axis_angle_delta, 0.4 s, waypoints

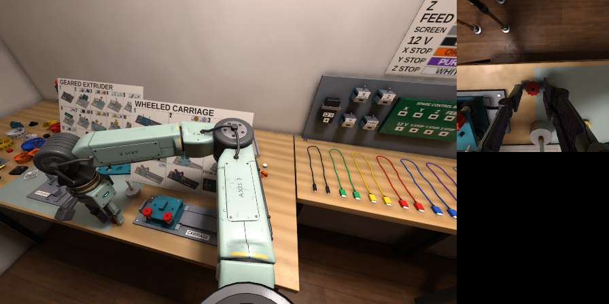R 422 423 32, -1 0 -100, 4 100 0, 36. Base. Camera 238 21 523, 73 18 -65, 24 -97 0

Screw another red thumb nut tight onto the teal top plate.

position: 0.0 0.0 -0.7; rotation: 0.91 -0.41 -0.07 0.1; gripper: 1.7
base: 0.0 0.0 0.0
